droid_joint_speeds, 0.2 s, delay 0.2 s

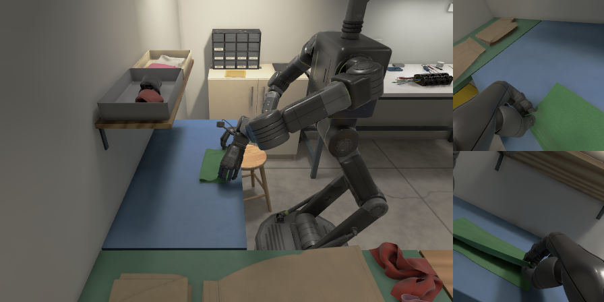R joints 29 40 -82 107 -44 -55 112, 427 -82 825, 53 28 -80, 84 0 55, 0, tips 15 43 123, 21 55 125, 4 53 125, -13 50 122, -27 52 109. L joints 73 23 -112 100 42 -93 164, 438 128 827, 21 -14 -97, -37 -93 5, 0, tips 15 -43 123, 21 -56 125, 4 -54 125, -13 -50 121, -28 -51 109. Torso joints 370. Base. Camera 430 1033 1538, -1 -84 -55, -100 1 0

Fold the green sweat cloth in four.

[0.01, 0.00, 0.01, 0.00, 0.01, 0.00, -0.01, 0.86, -0.001, -0.016, 0.004, 0.001, 0.012, 0.001, 0.000, 0.011, 0.003, 0.000, 0.008, 0.000, -0.001, 0.017, 0.000, 0.00, 0.03, 0.00, 0.00, -0.01, 0.01, -0.01, 0.86, 0.000, 0.016, 0.001, 0.001, -0.016, 0.000, 0.000, -0.011, -0.001, 0.000, -0.008, 0.000, -0.005, -0.023, 0.000, 0.000, 0.000, 0.000, 0.00]
